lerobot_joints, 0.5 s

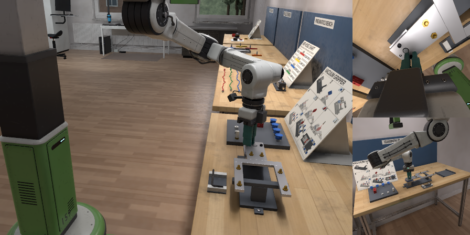R joints -71 71 106 117 -65 -86 -18, 664 48 93, 0 0 -100, -52 -85 0, 8. Torso joints 540. Base. Camera 583 -906 528, -16 92 -36, 98 18 2
{"j1.pos": -71.3, "j2.pos": 70.5, "j3.pos": 105.8, "j4.pos": 117.2, "j5.pos": -65.4, "j6.pos": -85.6, "j7.pos": -18.1, "grip.pos": 9, "t1.pos": 539.7, "forward.pos": 0.0, "left.pos": 0.0, "turn_left.pos": 0.0}

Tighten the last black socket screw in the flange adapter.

{"j1.pos": -66.7, "j2.pos": 80.2, "j3.pos": 112.5, "j4.pos": 116.6, "j5.pos": -70.7, "j6.pos": -74.9, "j7.pos": 43.9, "grip.pos": 0, "t1.pos": 540.8, "forward.pos": 0.2, "left.pos": 0.0, "turn_left.pos": 0.0}
